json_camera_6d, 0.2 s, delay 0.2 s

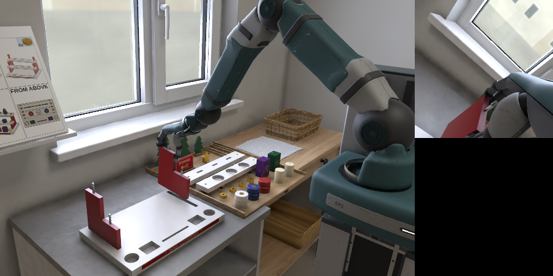R -128 50 1201, -21 85 48, -67 -48 56, 58, tips 15 8 125, 21 88 125, 4 75 124. Base. Camera 1439, 3 -94 -35
{"arm": {"position": [-0.128, 0.050, 1.201], "rotation": [-0.710, 0.207, -0.673, -0.673, -0.480, 0.562], "gripper": 0.058, "thumb": [0.015, 0.008, 0.125], "index": [0.021, 0.088, 0.125], "middle": [0.004, 0.075, 0.124]}, "base": [0.000, 0.000, 0.000]}

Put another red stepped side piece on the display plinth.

{"arm": {"position": [-0.127, 0.052, 1.202], "rotation": [-0.710, 0.206, -0.674, -0.673, -0.480, 0.562], "gripper": 0.044, "thumb": [0.017, 0.028, 0.123], "index": [0.020, 0.072, 0.124], "middle": [0.004, 0.075, 0.124]}, "base": [0.000, 0.000, 0.000]}
